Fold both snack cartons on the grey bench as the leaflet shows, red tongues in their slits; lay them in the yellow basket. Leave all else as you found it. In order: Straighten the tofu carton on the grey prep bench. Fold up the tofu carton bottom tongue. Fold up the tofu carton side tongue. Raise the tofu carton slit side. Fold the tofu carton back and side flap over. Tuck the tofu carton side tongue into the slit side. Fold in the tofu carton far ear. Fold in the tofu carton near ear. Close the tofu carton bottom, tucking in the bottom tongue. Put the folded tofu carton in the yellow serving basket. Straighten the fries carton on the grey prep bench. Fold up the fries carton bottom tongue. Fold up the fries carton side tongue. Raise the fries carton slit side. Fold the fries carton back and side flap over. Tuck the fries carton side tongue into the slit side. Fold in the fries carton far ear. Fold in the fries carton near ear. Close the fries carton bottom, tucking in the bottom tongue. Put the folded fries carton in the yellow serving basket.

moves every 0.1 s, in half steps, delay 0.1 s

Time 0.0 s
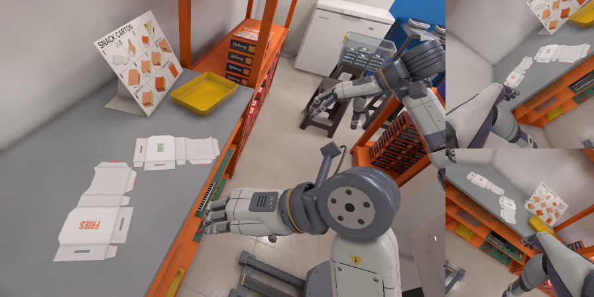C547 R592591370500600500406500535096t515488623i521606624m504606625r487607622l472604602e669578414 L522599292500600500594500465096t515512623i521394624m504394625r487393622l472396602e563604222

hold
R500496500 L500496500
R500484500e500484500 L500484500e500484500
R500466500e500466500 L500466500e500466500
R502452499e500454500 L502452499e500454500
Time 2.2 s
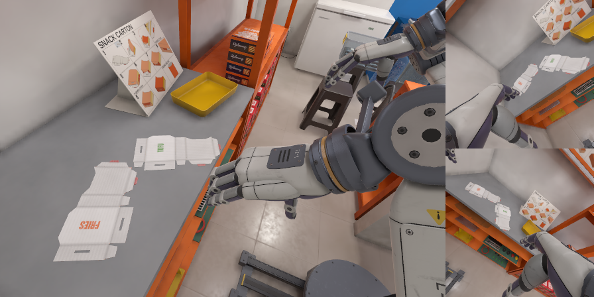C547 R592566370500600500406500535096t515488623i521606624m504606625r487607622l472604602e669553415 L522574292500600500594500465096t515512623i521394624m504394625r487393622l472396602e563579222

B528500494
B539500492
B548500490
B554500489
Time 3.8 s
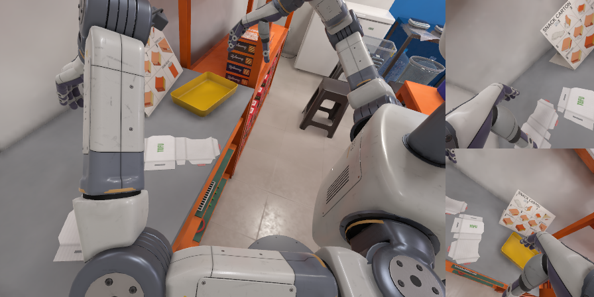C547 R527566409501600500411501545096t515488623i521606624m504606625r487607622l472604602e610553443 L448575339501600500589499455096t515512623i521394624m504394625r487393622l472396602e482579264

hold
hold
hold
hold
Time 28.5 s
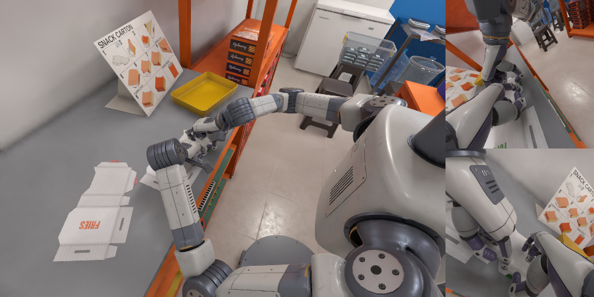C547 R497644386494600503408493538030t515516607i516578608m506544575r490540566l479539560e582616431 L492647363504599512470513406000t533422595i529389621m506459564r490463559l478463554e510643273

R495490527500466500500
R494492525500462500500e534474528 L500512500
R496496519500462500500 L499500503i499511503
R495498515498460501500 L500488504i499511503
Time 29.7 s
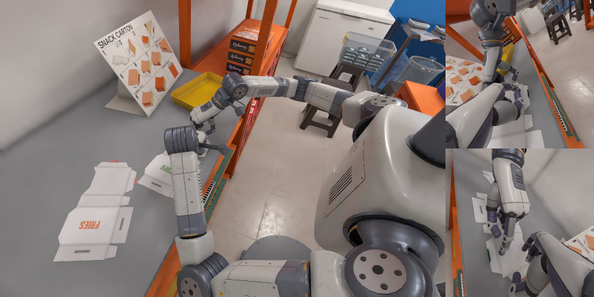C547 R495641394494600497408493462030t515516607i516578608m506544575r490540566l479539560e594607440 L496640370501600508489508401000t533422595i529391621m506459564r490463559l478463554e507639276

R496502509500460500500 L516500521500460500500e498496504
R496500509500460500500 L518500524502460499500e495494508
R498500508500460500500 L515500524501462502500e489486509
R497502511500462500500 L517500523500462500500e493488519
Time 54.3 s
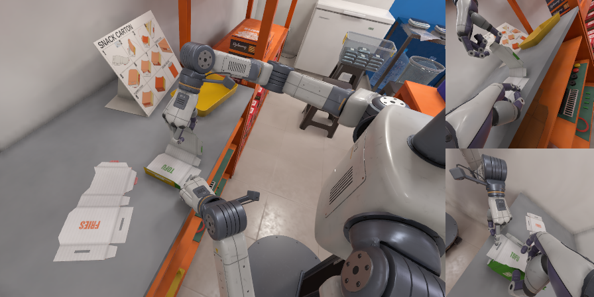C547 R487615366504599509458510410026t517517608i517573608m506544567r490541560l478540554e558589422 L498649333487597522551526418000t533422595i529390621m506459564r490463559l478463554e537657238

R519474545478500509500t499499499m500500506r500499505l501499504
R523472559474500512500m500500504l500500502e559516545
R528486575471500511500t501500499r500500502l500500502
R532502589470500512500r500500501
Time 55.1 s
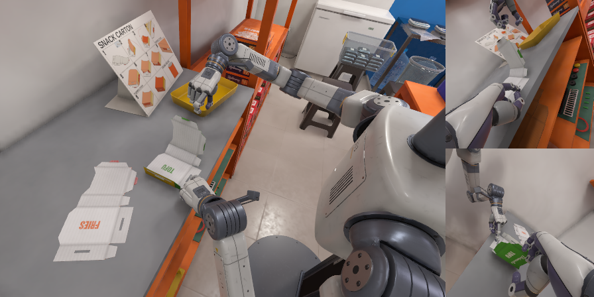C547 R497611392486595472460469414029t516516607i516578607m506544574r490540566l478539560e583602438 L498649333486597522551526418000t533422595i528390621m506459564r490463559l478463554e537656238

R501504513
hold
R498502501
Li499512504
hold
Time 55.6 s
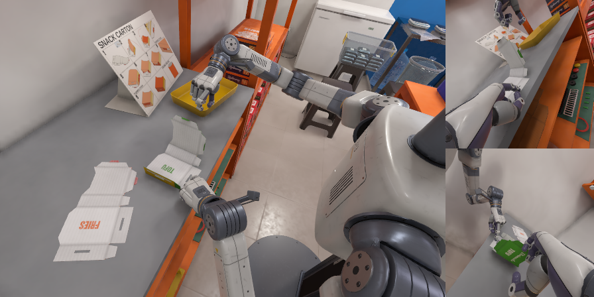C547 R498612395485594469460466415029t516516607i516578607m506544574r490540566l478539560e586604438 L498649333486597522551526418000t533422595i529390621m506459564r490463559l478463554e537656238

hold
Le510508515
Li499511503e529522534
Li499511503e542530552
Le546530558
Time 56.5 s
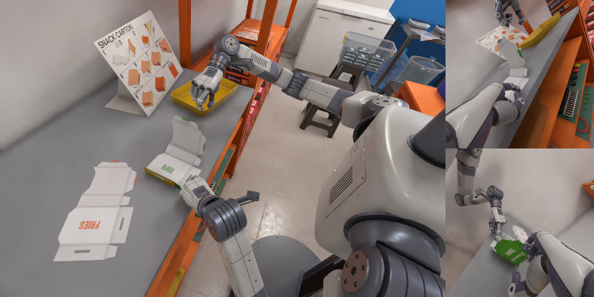C547 R498612395485594469460466415029t516516607i516578607m506544574r490540566l478539560e586604438 L498649333487597522551526418000t533422595i529390621m506459564r490463559l478463554e550664252

Li499512504
hold
hold
R492516491496500500500
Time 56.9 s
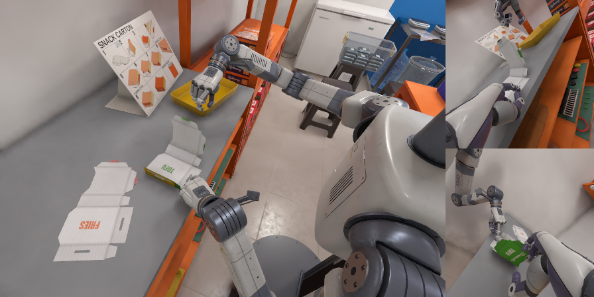C547 R498612395485594469460466415029t516516607i516578607m506544574r490540566l478539560e586604438 L498649333486597522551526418000t533422595i529390621m506459564r490463559l478463554e552664254

R488534481494500502500
R487562480e505528492
R489584483498500501500e508534490
R486592474e502540485
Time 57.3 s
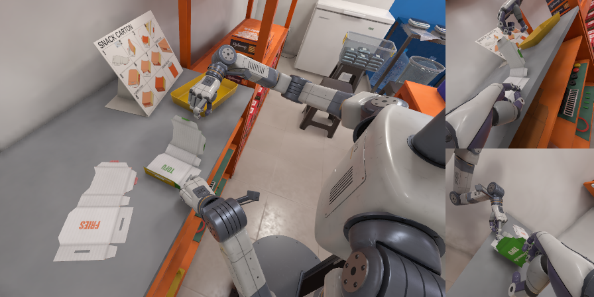C547 R496621391485593467461463416029t516516607i516578607m506544574r490540566l478539560e587608437 L498649333486597522551526418000t533422595i529390621m506459564r490463559l478463554e552664254

R479588459e492540479 Li498512504
R475576449
R474566448498500501500
R475540452489500505500
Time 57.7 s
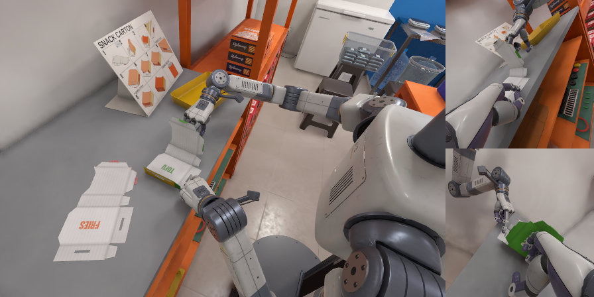C547 R493636384485593466461463416029t516516607i516578607m506544574r490540566l478539560e585616433 L498649333486597522551526418000t533422595i529390621m506459564r490463559l478463554e552664254

R476518454479500508500
R477504456474500512500
R480500456477500512500
R479498459484500508500
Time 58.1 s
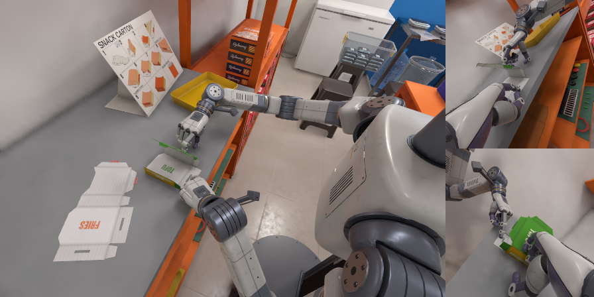C547 R487641372479586453464449422029t516516607i516578607m506544574r490540566l479539560e582624427 L498649333486597522551526418000t533422595i529390621m506459564r490463559l478463554e552664254

R480496461
R482492464505500497500e476486496
R483488466515500493500
R483488468515500493500
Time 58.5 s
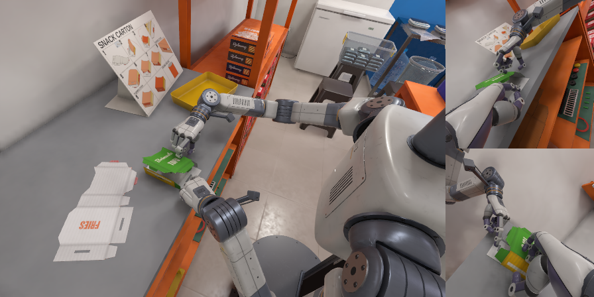C547 R484639364478585452464447423029t516516607i516577607m506544574r490540566l479539560e579626424 L498649333486597522551526418000t533422595i528390621m506459564r490463559l478463554e552664254

R485494472511500495500 Li499513504
R488500481510502496500
R494502490510502496500
R496504493518500491500
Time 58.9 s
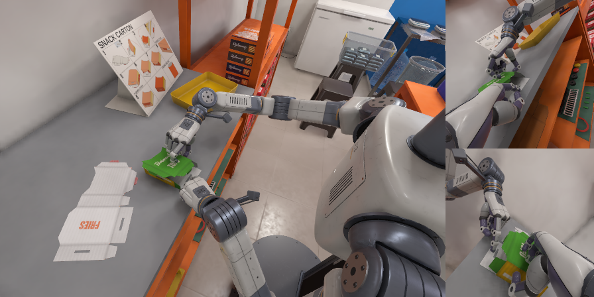C547 R481638359481589459462455419029t516516607i516577607m506544574r490540566l479539560e573621423 L498649333486597522551526418000t533422595i529390621m506459564r490463559l478463554e552665255

R496506493528498487500
R495506496531500485500
R497508499528500487500 L499514498i499512503
R500506504516500492500 L497504502e473492495
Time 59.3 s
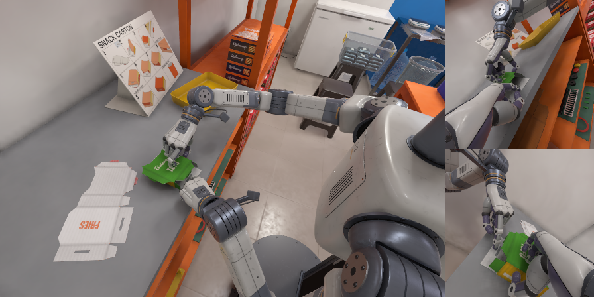C547 R481640359489597476459474412029t516516607i516578607m506544574r490540566l479539560e568615423 L498649333486597522551526418000t533422595i529390621m506459564r490463559l478463554e552665255

R503504508 L494492506e452486492
L494482506e451486500
Ri500500501 L497474499496502498500i499509502e461490510
L496472490499508498500i500501500
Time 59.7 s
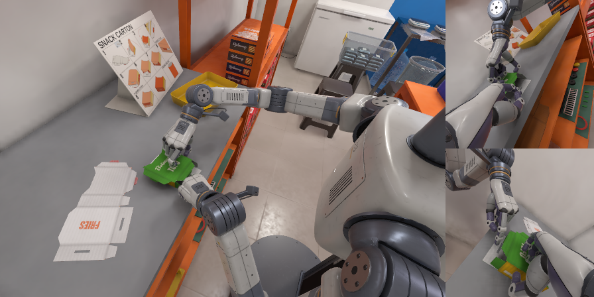C547 R482640360492598481459479411030t516516607i516578607m506544574r490540566l479539560e567612423 L497646334488597520551523417000t533422595i528401624m506459564r490463559l478463554e545663254

L493474478503516501500i501492498
R498504501 L489474467503524501500i501490498
L483468458504526502500i501491498
Ri500499501 L474472459503512501500
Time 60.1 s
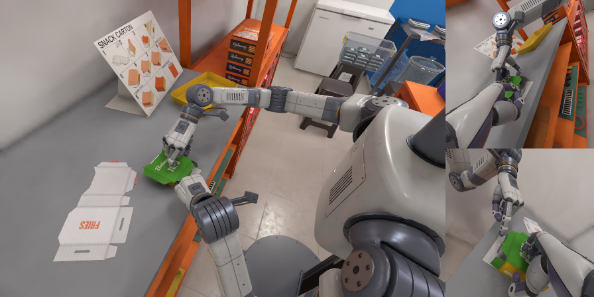C547 R482640360492598481459479411030t516516607i516578607m506544574r490540566l479539560e567612423 L496640328490597523540525412000t533422595i529394623m506459564r490463559l478463554e539661251

L469482465502492499500
Ri500499502 L460490471500478500500
L455494477500472500500
L447500491500478500500
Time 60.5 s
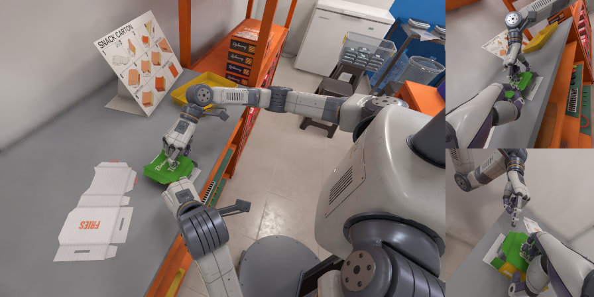C547 R482640360492598481459479411029t516516607i516578608m506544574r490540566l479539560e566612423 L489636321488597523545526415000t533422595i529391622m506459564r490463559l478463554e535658247

Ri499500501 L440502507
L447504517500500500500e473492521
L461504520500506500500
L478504514
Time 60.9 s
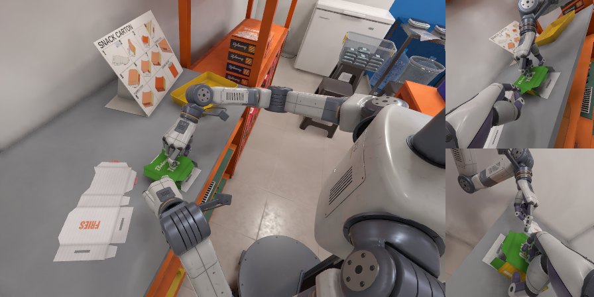C547 R482639360492598480459479411029t516516607i516577608m506544574r490540566l479539560e566612423 L478637323487597522550526417000t533422595i529391622m506459564r490463559l478463554e531657249

hold
hold
hold
L500510500
L499520498
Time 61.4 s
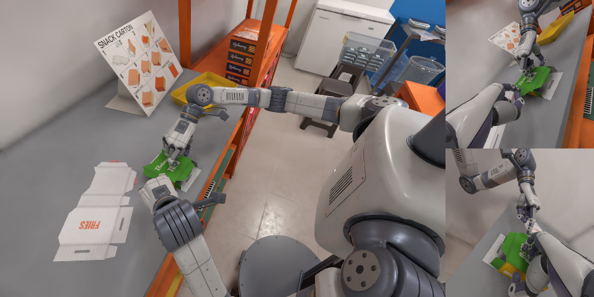C547 R482639360492598481459479411029t516516607i516578608m506544574r490540566l479539560e566612423 L476637324487597523549526417000t533422595i529391622m506459564r490463559l478463554e529656251

R498504501 L499528498498502501500
Ri499500500 L497528499
L499526503500500500500
L502528506i499501500
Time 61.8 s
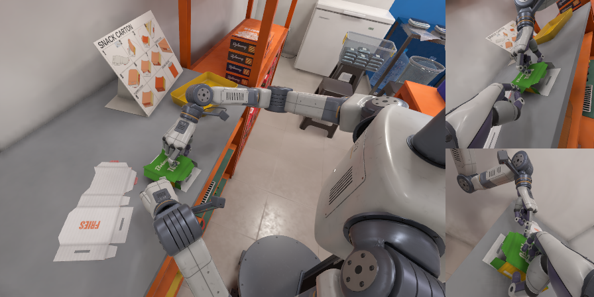C547 R482639360492598481459479411029t516516607i516577608m506544574r490540566l479539560e566612423 L476641323487597522548526416000t533422595i529389621m506459564r490463559l478463554e532657249

L505524511
Ri499502501 L506516513i500501500
L507508515
L507504515i501500500
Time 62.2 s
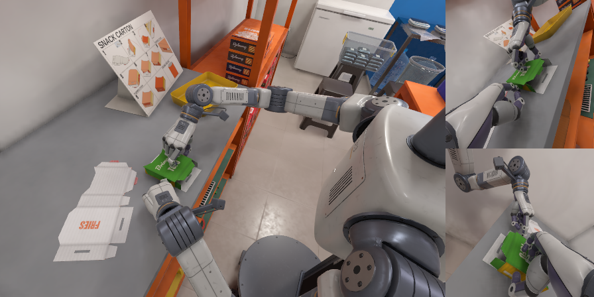C547 R482640360492598481459479411029t516516607i516577607m506544574r490540566l479539560e566612423 L477646325487597523548526416000t533422595i528391621m506459564r490463559l478463554e535659249

Ri499502501 L504502510
R500502500
Li502498499
Ri499502501 Li503498499
Ri499502501
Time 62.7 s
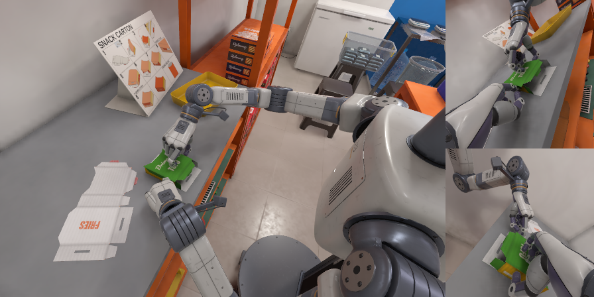C547 R482639360492598481459479411029t516516607i516578607m506544574r490540566l479539560e566612423 L478646327487597522549526417000t533422595i527392622m506459564r490463559l478463554e536659250

L498498494500498500500
L493490478500490500500
R501496502 L488478465500480500500
R502484503498500501500 L485464462500470500500i499500500e495500508
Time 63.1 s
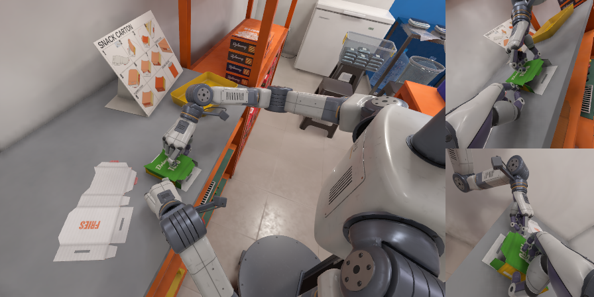C547 R482639360492598481459479411030t516516607i516578608m506544574r490540566l479539560e566612423 L477645325486597522551526418000t533422595i530390621m506459564r490463559l478463554e536659249

R494470499504500500500 L486454466498464501500e488498522
R483462485519500493500i500499499 L488448474498462501500
R472466470529500486500 L490452480500466500500
R464476466528500487500 L490466485500474500500
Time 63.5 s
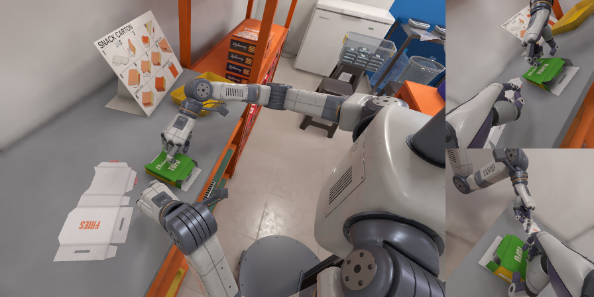C547 R481634360494599486458484410030t516516607i516579608m506544574r490540566l479539560e563607422 L474636318481597518569526433000t533422595i529390621m506459564r490463559l478463554e534658252

R471488476519500493500i500499500 L495480492500484500500
R486496490 L499490498
hold
R500500500500500500500
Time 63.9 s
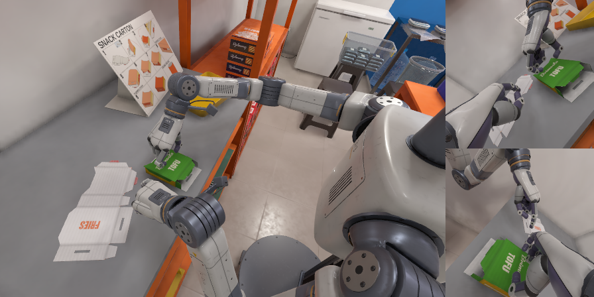C547 R475631355500600500458500409030t516516607i516578608m506544574r490540566l479539560e554599415 L473631316479596516577526442000t533422595i529390621m506459564r490463559l478463554e530657256

hold
hold
hold
hold
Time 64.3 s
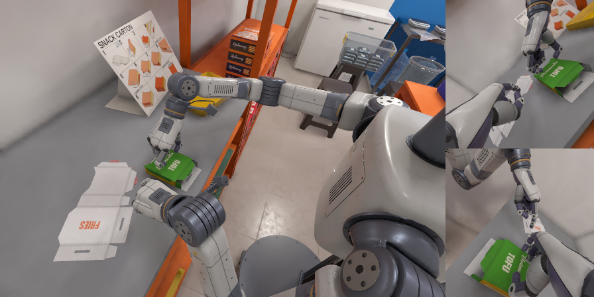C547 R475631355500600500458500409030t516516607i516578608m506544574r490540566l479539560e553599415 L473631316479596516577526442000t533422595i529390621m506459564r490463559l478463554e530657256

hold
R501498502
hold
hold
hold
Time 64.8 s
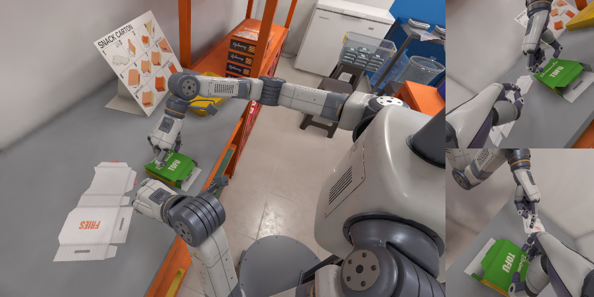C547 R475631355500600500458500409030t516516607i516578608m506544574r490540566l479539560e554599415 L473631316479596516577526442000t533422595i529390621m506459564r490463559l478463554e530657256

hold
Rt500496505i500507503m500501505r500500501
Rt501483512i500523506m499512524r499502515l501499504
Rt501467511i502541503m497546540r497523541l499506529
Rt499457498i505540497m498577529r496565545l494540545
Rt498464488i505525494m499574508r498581525l488577525
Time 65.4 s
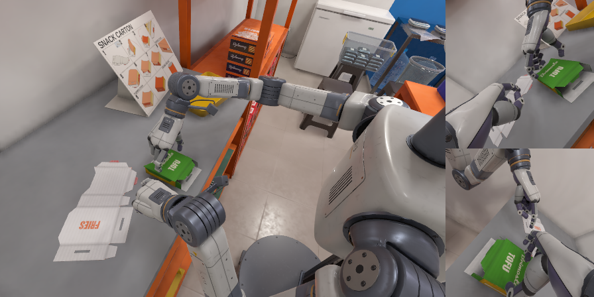C547 R475631356500600500458500409082t517493620i516610614m505569610r488549596l480539578e554599415 L473631316479596516577526442000t533422595i529390621m506459564r490463559l478463554e530657256

Rt496480488i504513494r500562500l492575498
Rt499493493r501528491l494547479
Rr501514492l502514489
Rt501499499i500501500l501506494
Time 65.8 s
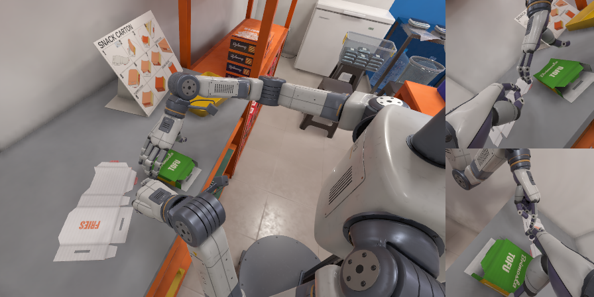C547 R475631355500600500458500409096t514465607i521629607m504629609r487623609l468618591e554599415 L473631316479596516577526442000t533422595i529390621m506459564r490463559l478463554e530657256

Rl502503497 Lt500506508i498501501
Rl500503497 Lt497528524i493502502m500500503r500499501
Lt491556531i491503503m500499506r500500502l501500501
Lt487571522i492504502m500498509r500498506l501499504
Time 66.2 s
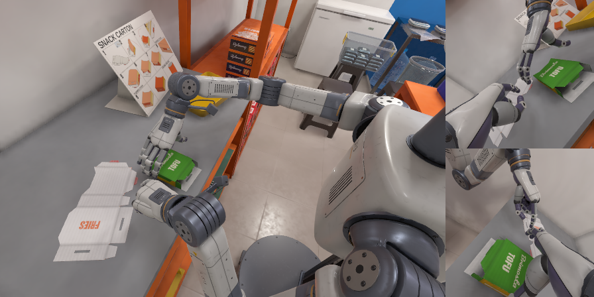C547 R475631355500600500458500409096t515464607i521630607m504630608r488631604l470624584e554599415 L473631316479596516577526442000t532437611i525391622m506459566r490462559l478463555e530657256

Lt486561507i493503501r500498506
Lt490539497m500498504
Lt494519496i497501500
Ll500499501
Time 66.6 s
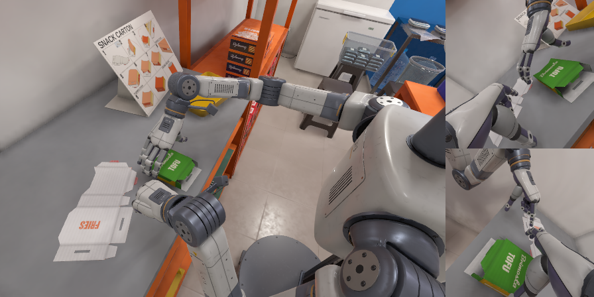C547 R475631355500600500458500409096t515464606i521630607m504630608r488631604l470624585e554599415 L473631316479596516577526442066t517507625i516394624m506457574r490460566l479462558e530657256

Lt499503499
hold
Rt500502502i500497503m500498502r500498502l501497503 Lt500498500i500503501
R500510500t500509508i500494505m500490509r500489509l502495506 Lt500489501i500518502
R500524500t500510508i500494505l502495506e504506502 Lt500486501
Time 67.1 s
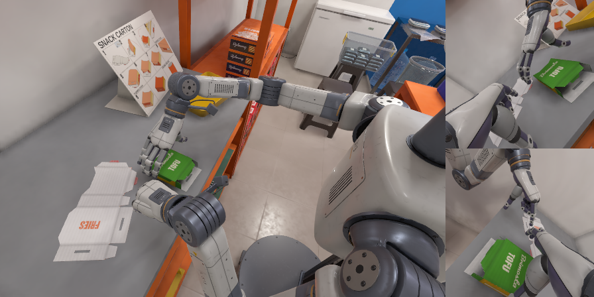C547 R475631356500600500458500409096t515464607i521630608m504630609r488631604l470623586e554599415 L473631316479596516577526442070t515511623i515395624m506457574r490460566l478461559e530657256

R501536502t500503503i500493505m500494504r500495504l501497503 Lt500486500i500513500
R501540502t500501500i500494504m500497501r500498502 Lt500493500i500503500
R500532500i500496503m500499501l500499501 Lt500494500i500502500
Rt500501501m500499501 Lt500494500i500506500
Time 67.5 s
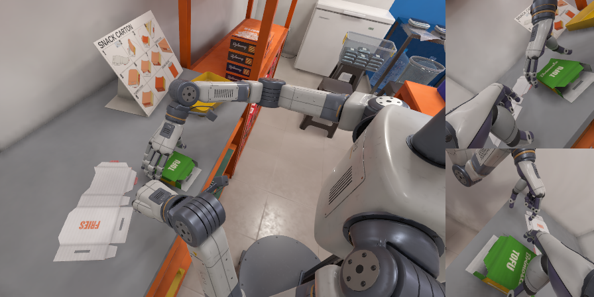C547 R476637356500600500458500409096t515471613i521621614m504621616r488622612l472617592e554602415 L473631316479596516577526442045t515495624i515413625m506457574r490460566l478461559e530657256

Rt500502502 Lt500498500i499500500
Lt500499500i499500500
Li500498500
Rt500498498i500499501m500499501r500495503l500497503 L500498504500498500500t499492500i500508500
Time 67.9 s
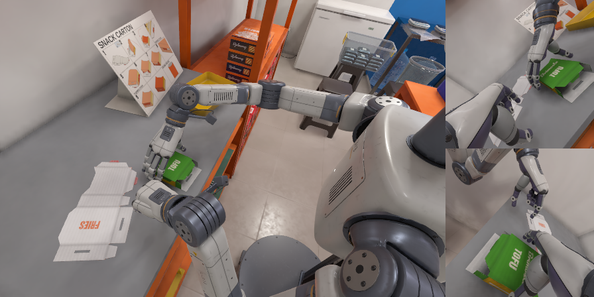C547 R475639356500600500458500409096t515473615i521619616m504620617r488621613l472617593e555602415 L473631316479596516577526442041t515492624i515415626m506457574r490460566l478461559e530657256

Rt500505504i500488508m500488508r500488508l500489509 L506490517500494504500t500488500i501511500
R501500502t500511507r500488507l500489509 L514478534502488511500t500489500i500511500
Rt500509505i500485507m500487506r499488505l500490507 L524464553502480518500t500490500i500512500e486494545
Rt500505502i500484504m500487502r499487502l501489506 L529454569502474522500t500491500i500511500e466484547
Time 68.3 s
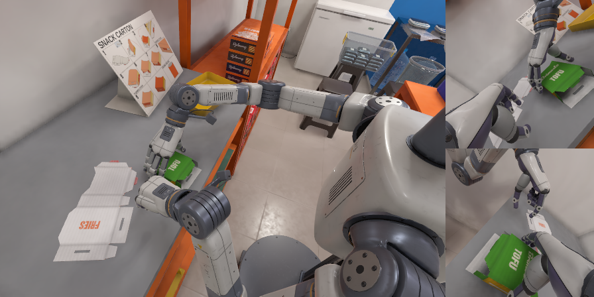C547 R475639356500600500458500409096t515477618i521612622m504611623r488611620l472608600e555602415 L474629319475596515579529446026t515482624i515424626m506457574r490460566l478461559e530657259

Rt500511504i500488502m500488501r500490501 L532452574503472524500t500492500i500506500e473484566
Rt500506503i500498501m500494501r500493500 L534458569503470524500t500497500i500504500e493490582
Rt500503500i500498501m500502500 L538468561503470524500t500501500i500503500
R500500500t501509501i499492502m500501500 L541480550505474527500t500497499i500507498m500500499
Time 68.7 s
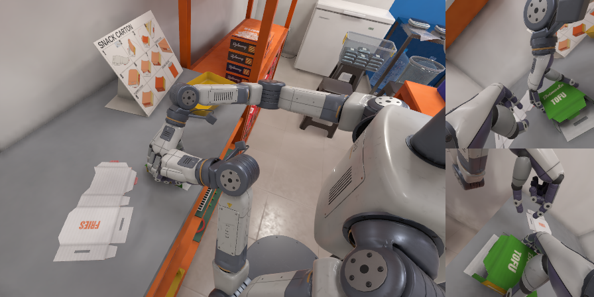C547 R475639356500600500458500409096t515483621i521600625m504598626r487598622l472597606e555602415 L480620333457590510582544463012t515473624i515433626m506457574r490460566l478461559e526655272

Rt501515502i499487502m500498500r500497501 L545494533509486530500t500498500i499501499m501500500
R503498501t500514503r500497501 L548510520514496534500m500500501
R515490505500498500500t499515503i500485501m500494500l500497502 L552526503515502535500i500497501
R532486510t497514503i500483502 L555538494515504535500e540524406
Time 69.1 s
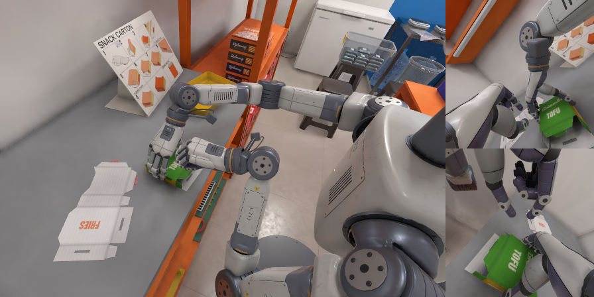C547 R476639356500600500458500409096t517487622i521600625m504599626r487599622l473597606e555602415 L488617341438578510574562476009t515471624i515437625m506457574r490460566l478461559e530657275

R556490517500496500500i500485502 L556546488515504535500e536516399
R575496521500492500500 L558550487513504536500e534510400
R581500524500492500500 L558552487513504536500e532502411
R576502523499492498500 L557552485513504536500e528496424
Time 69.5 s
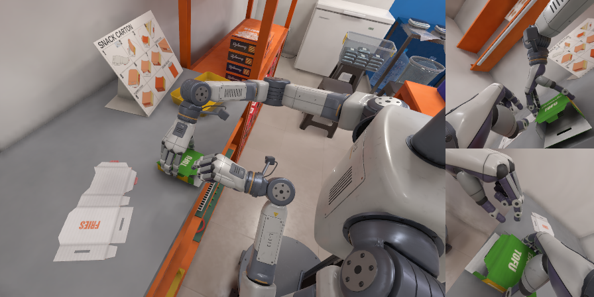C547 R486637359500600500461500408096t516487622i521599625m504598625r487599622l473593608e562603423 L500625340421558519555582482010t515471624i516435626m506457575r490460566l478461559e538661256

R558510518t497514502i500485502r501496501l499502499 L554550485514504534500e519494441
R536516513501496497500 L551546487513504532500
R516512507 L539536490510502524500
L524524492508502516500
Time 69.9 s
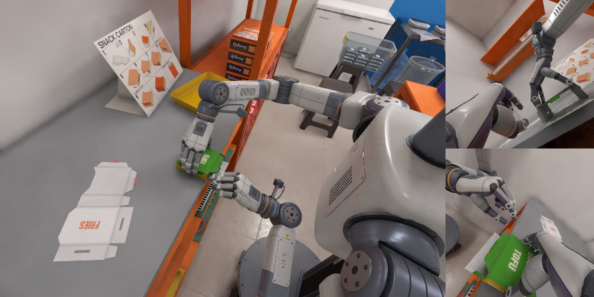C547 R499638363500600500465500406096t516487622i521599625m504599625r487599622l473593608e571605430 L511635337410534526532594489010t515471624i516435626m506457575r490460566l478461559e543660242

L510512496
hold
L498500501500498500500
hold
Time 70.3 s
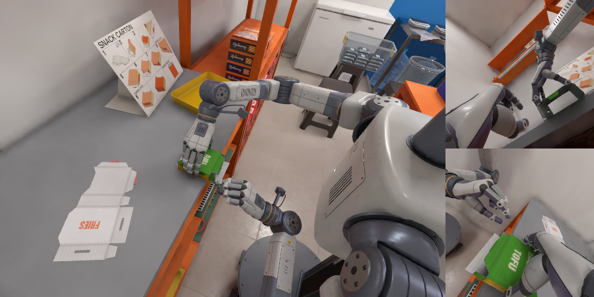C547 R499639363500600500465500406096t515487622i521600625m504599625r488599622l473593608e572605430 L515638336408526529525596492010t515471624i516435626m506457575r490460566l478461559e544660240

hold
Rt498512502i500484502 L500498507
L501498516
L491500520
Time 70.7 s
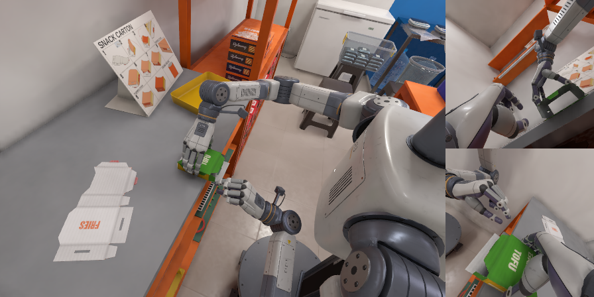C547 R499639363500600500465501406096t515487622i521599625m504599625r488599622l473593608e572605430 L514637337408526528525597492010t515471624i516435626m506457575r490460566l478461559e544660241

L479500516
L470500516
L468500520
L480500524
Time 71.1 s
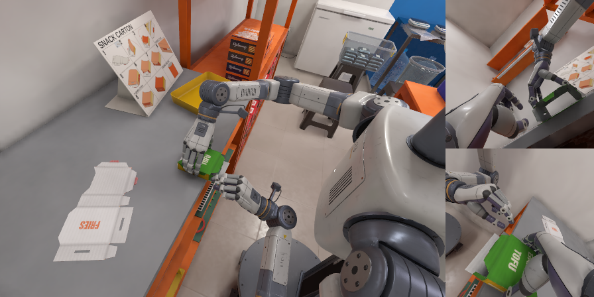C547 R499639363500600501465501406096t515487622i521599625m504599625r488599622l473593608e572605430 L511637340408526528525596492010t515471624i516435626m506457575r490460566l478461559e542660244

L495500529
R500502500 L504498533
L504500536
L498500530
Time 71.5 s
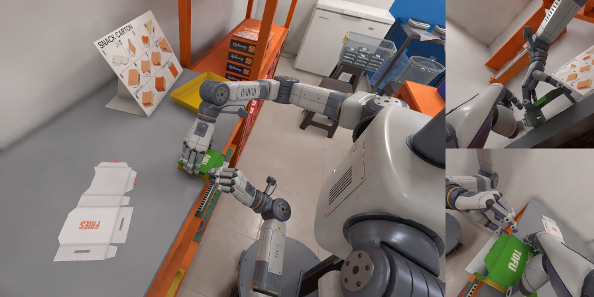C547 R499639363500600501465501406096t515487622i521599625m504599625r488599622l473593608e572605430 L509637346408526528525596492010t515471624i516435626m506457575r490460566l478461559e542661250

L488500526500502500500e488498522
Rt499511502 L480500517e482494513
L473500510500500500500t502499500
L481502503500498500500
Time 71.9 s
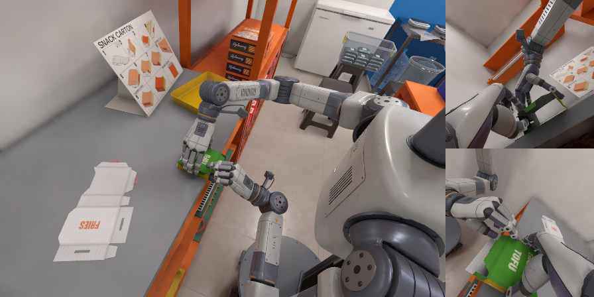C547 R499639363500600500465501406096t515487622i521599625m504599625r488599622l473593608e572605430 L507637352408526528525597492010t515472624i516435626m506457575r490460566l478461559e541661255

L493500500t500499500
L514500496
L532500487t499500500
L546500478
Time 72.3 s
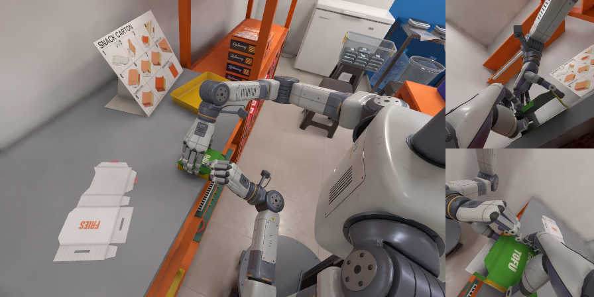C547 R499639363500600500465501406096t515487622i521599625m504599625r488599622l473593608e572605430 L505637352407526527525597492009t516471624i516435626m506457575r490460566l478461559e540661255

L551500472
L545500493500508500500
L533500526500520500500
L526502552500528500500e478496514
